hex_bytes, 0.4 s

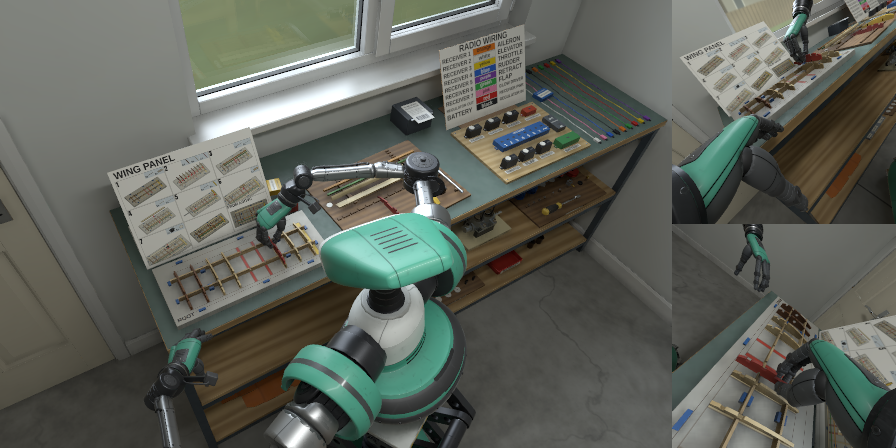R -144 1176 965, -4 100 -8, -85 -8 -52, 0, tips 15 40 124, 24 54 125, 6 54 125, -10 43 56, -22 42 51. L -285 1233 621, 23 93 27, 11 26 -96, 96, tips 15 12 123, 21 -106 124, 4 -106 125, -13 -107 122, -28 -104 102. Base. Camera 2106, 3 75 66, 100 -4 0

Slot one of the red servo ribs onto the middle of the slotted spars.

7B4B6B88B7F180F81CFFF800800800800800800800800800800800800800800800800800800800800800000800800800800800800800800800800800800800800800800800800
